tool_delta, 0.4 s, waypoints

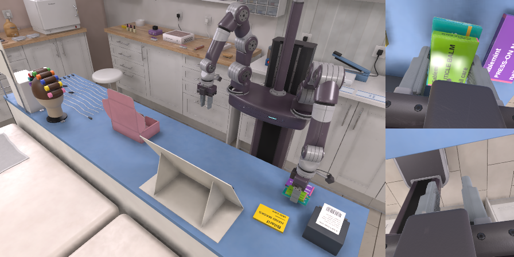R 84 677 1212, 1 100 1, -78 0 62, 34. L 446 816 712, -1 100 -1, 62 2 78, 54. Base. Camera 860, 1 57 82, 100 -2 0

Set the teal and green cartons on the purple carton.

R500500500 L484548490499500500493 B500500500
